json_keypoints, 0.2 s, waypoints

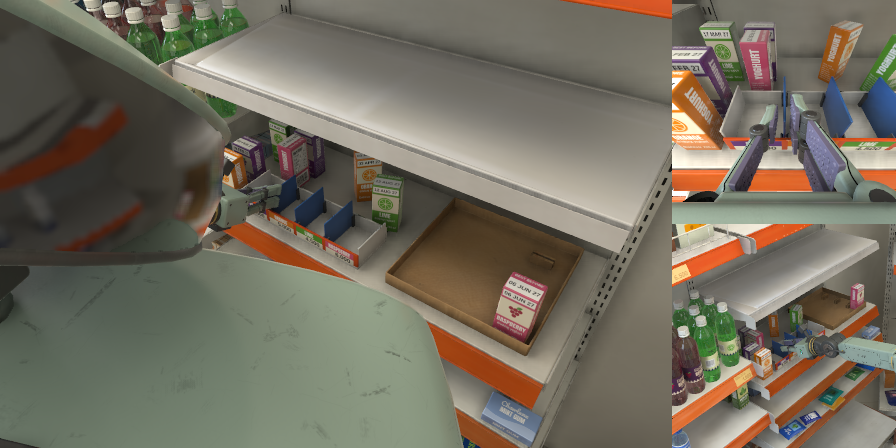R 770 145 829, 82 -39 -41, -43 -91 0, 14. Base. Camera 70 -172 1417, 72 19 -67, 22 -97 -4
{"arm": {"points": [671.2, 191.7, 878.1, 777.3, 160.6, 828.6, 762.9, 129.9, 828.6]}, "base": [0.0, 0.0, 0.000]}

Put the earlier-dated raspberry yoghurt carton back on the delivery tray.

{"arm": {"points": [648.3, 203.6, 897.3, 761.6, 187.8, 847.5, 732.7, 126.2, 847.6]}, "base": [-0.1, 0.0, 0.000]}
